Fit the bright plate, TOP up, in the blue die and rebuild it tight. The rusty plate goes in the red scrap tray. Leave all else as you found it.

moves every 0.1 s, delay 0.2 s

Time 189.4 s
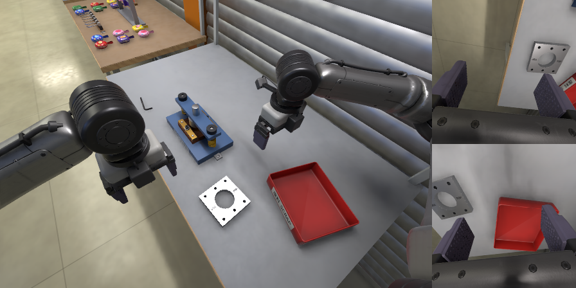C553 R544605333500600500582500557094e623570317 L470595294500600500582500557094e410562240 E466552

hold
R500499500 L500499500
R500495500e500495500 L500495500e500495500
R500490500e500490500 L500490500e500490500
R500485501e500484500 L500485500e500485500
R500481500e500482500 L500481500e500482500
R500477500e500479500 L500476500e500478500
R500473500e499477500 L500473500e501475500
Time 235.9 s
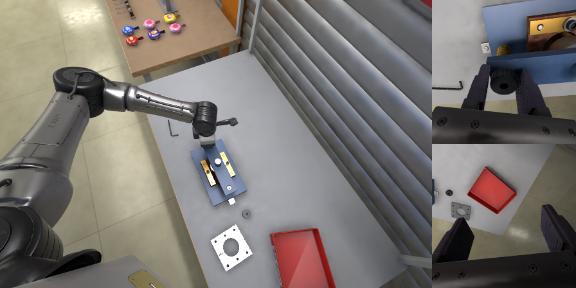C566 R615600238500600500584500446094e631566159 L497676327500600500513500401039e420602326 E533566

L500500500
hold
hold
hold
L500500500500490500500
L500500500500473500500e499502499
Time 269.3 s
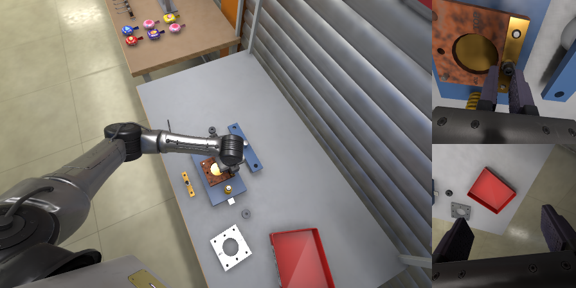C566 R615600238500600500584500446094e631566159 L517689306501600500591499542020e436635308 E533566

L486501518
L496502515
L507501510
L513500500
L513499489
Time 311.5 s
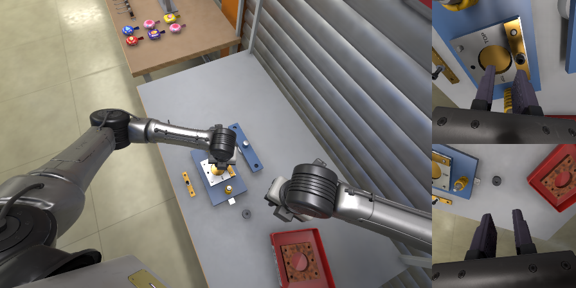C566 R547634264500600500584500446025e618580226 L511680307500600500600500495026e429627315 E533566

L476506490500554501500
L476505490499554500500
L476506489499554500500
L476505489500554500500e486484505
L476506489500554500500e487484505
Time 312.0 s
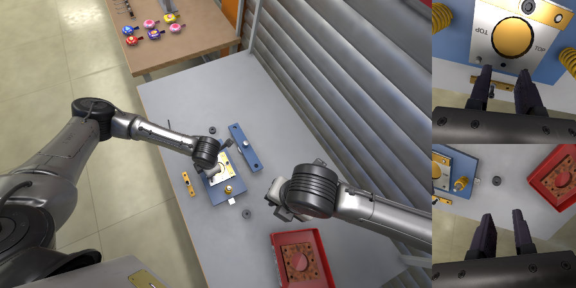C566 R547634264500600500584500446025e618580226 L497683300500600500544500410034e420619318 E533566

L476505490500554500500e488485504
L476506489500554500500e489486504
L477505489500553500500
L479505490500549500500
L481504492500542500500
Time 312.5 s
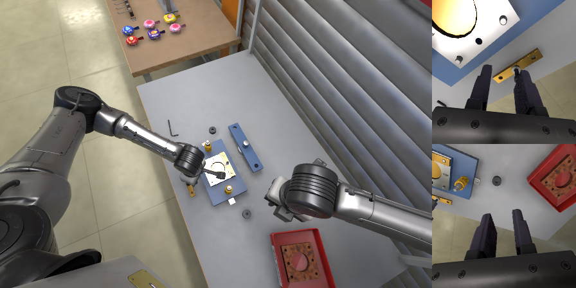C566 R546634264500600500584500446025e618580226 L485686295500600500459500409034e413612320 E533566

L486503494500532501500
L491502496500521501500
L496501498500511500500
hold
hold
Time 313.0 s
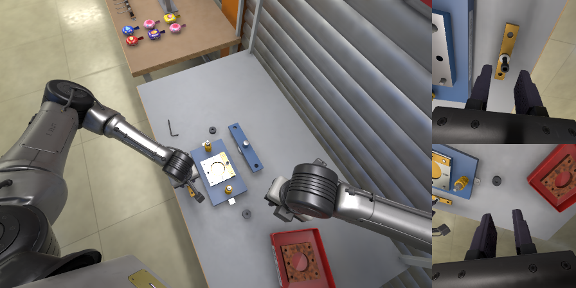C566 R547634264500600500584500446025e618580226 L477688291500600500410500457034e409607321 E533566

hold
L501506500500499500500
L501512500
L501514500
L500513501
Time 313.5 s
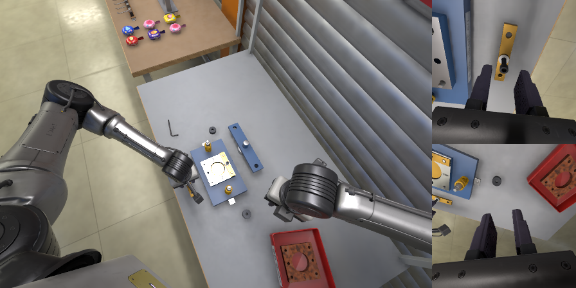C566 R546634264500600500584500446025e618580226 L477689291500600500409500458034e409607321 E533566

L499512501
L499512500
L500512500
L501512500
L500512500
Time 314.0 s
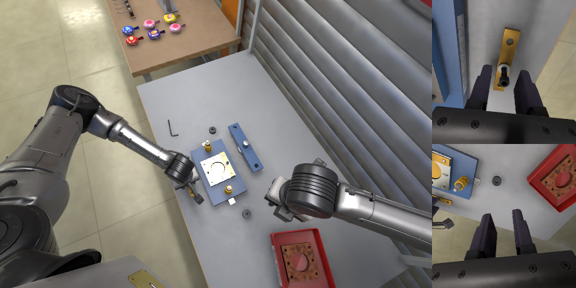C566 R546634264500600500584500446025e618580226 L477696291500600500410500457034e410611320 E533566

L500513499
L500512500
L500511500500500500480
hold
L500502500
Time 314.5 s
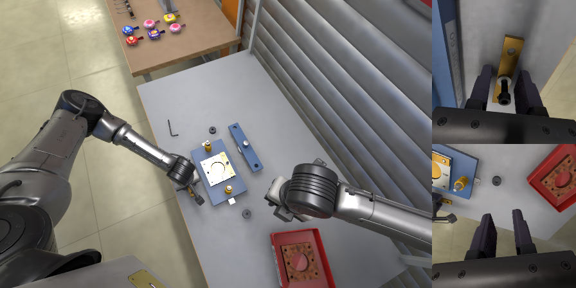C566 R546634264500600500584500446025e618580226 L477703291500600500410500457034e412614319 E533566

hold
hold
hold
hold
L500492500500500500490
L500483500e498490504
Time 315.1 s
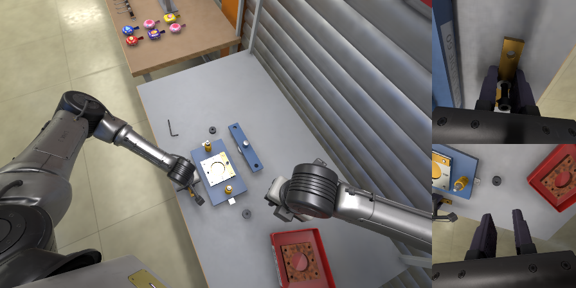C566 R546634264500600500584500446025e618580226 L477704291500600500410500457020e412615318 E533566

L500471500e495484506
L502462501e494481507
L513461506e503483509
L526466512
L537473517
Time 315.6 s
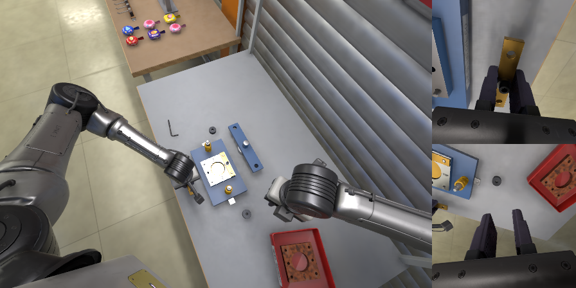C566 R546634264500600500584500446025e618580226 L477693291500600500410500457020e410609320 E533566

L540479518
L534490515
L524500511
L513509506500501500500
L505512502
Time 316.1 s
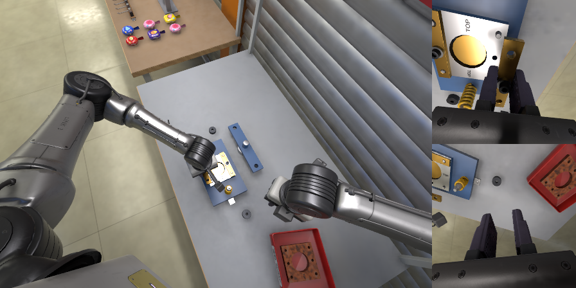C566 R547634264500600500584500446025e618580226 L495681299500600500410500457020e422605326 E533566

L501509500
hold
hold
hold
L500500500
L500501500500499500500
